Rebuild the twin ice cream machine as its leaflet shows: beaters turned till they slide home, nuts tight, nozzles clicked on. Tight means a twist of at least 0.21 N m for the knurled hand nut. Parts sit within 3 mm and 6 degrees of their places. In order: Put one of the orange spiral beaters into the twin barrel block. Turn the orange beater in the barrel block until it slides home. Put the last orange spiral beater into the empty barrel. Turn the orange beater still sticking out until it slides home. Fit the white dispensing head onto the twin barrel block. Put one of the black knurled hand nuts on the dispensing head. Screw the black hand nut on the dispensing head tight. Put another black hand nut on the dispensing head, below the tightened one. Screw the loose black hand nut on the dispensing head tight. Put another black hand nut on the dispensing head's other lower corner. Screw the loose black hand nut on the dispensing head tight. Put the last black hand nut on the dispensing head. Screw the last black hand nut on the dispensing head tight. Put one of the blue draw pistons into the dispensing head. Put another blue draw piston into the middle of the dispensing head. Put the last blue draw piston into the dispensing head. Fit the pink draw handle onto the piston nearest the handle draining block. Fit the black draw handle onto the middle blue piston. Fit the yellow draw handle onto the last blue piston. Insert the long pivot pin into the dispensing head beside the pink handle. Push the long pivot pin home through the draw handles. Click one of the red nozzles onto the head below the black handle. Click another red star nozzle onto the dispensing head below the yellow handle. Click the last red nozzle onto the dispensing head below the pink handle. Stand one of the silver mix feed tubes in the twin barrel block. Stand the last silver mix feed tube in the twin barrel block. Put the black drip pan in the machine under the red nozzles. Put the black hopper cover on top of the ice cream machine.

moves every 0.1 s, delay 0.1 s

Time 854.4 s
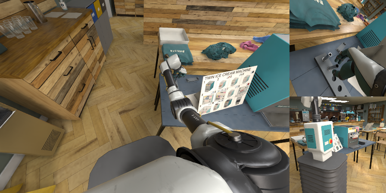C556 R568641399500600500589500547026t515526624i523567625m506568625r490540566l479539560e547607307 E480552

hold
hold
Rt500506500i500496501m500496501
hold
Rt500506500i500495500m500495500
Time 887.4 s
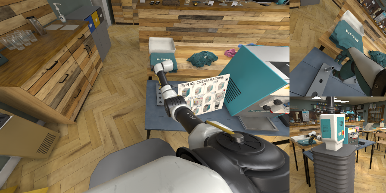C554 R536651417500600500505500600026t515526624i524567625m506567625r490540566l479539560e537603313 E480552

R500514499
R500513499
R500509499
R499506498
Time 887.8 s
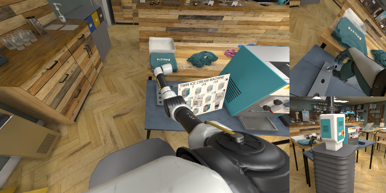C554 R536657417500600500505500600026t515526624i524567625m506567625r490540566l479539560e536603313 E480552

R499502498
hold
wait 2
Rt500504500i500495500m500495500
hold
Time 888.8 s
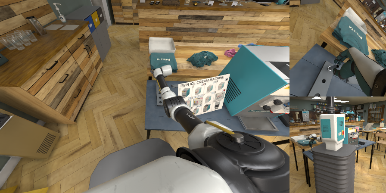C554 R536658417500600500505500600013t515532624i524559626m506560625r490540566l479539560e536603313 E480552

R500498499t500504500i500494500m500495500
Rt500502500i500494500m500495500
Ri500498499m500499499
Rt501506498i499497498m500498498r500500499l500500499
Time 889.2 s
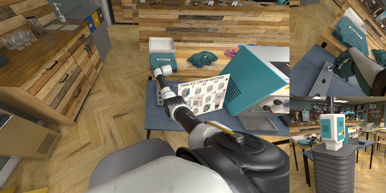C554 R536658417500600500505500600007t515532625i524554626m506555626r490540566l479539560e536603313 E480552

Rt501511497i499496498m500497498r500500497l500500497
Rt501512496i498495498m500495498l501500497
Ri498494498r500500497
Rt501511497i498493498m500494498r500500497l501501498
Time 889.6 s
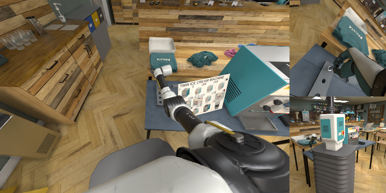C554 R536658417500600500505500600006t515535624i524554626m506556625r490540563l479539557e536603313 E480552

Rl501500498
Rm499494497r500500497l500500498
Rl500500498
R499497499r500501497l500500498
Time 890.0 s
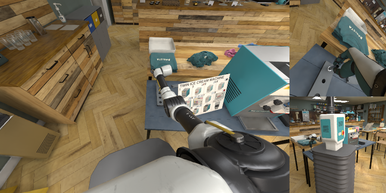C554 R536658417500600500505500600005t515534624i524554626m506555625r490540560l479540554e536603313 E480552

R499493499
R499486498m500495498l500501498
R501477498r499501498
R503469498501501501500
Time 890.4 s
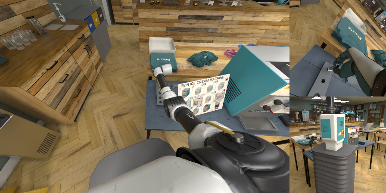C554 R536654417500600500505500600005t515534624i524554626m506555625r490541557l479541552e537603312 E480552

R510456498502504502500
R517446497502507502500t502512496r500502499l500501499
R523438497503510502500
R525435497503511503500
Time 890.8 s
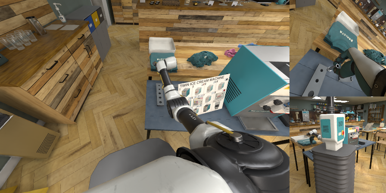C554 R542635417498600503513497599005t515534624i524554626m506556625r490543556l478542551e542604312 E480552

R526435497503511503500
R526434497503511503500
R525435496503511503500
R525434496504511503500
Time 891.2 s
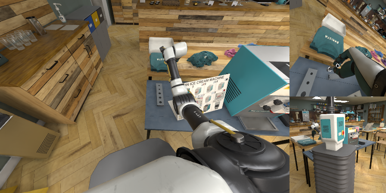C554 R552609416494599509529493596005t515534624i524554626m506556625r490543556l478542551e549598316 E480552

R525435496503510502500
R526434496503511502500
R525435496503511503500
R525436496504511503500
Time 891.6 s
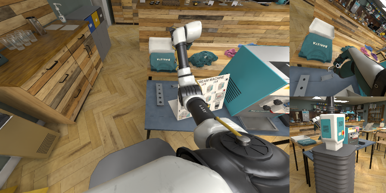C554 R562584415492599514543490590005t515534624i524554626m506556625r490543556l478542551e553587322 E480552

R525435496504510502500
R525435496503511502500
R525435496503511503500
R524438496503511503500
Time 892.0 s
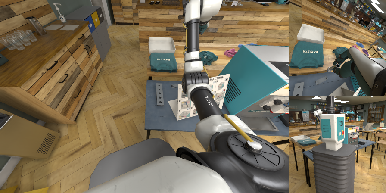C554 R573559415491598520556488582005t515534624i524554626m506556625r490543556l478542551e554571329 E480552

R520447496503509502500
R514461496503506501500
R507478498502503500500
hold
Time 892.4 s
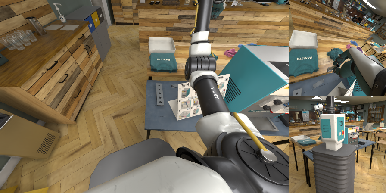C554 R579543414491597524564487576005t515534624i524554626m506556625r490543556l478542551e553558331 E480552

R499497499
hold
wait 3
R499498497
hold
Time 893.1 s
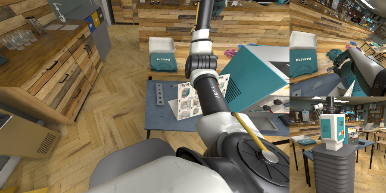C554 R579543414491597524564487576005t515534624i524554626m506556625r490543556l478542551e553558331 E480552

hold
R499498498
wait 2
B500498498
B499493493
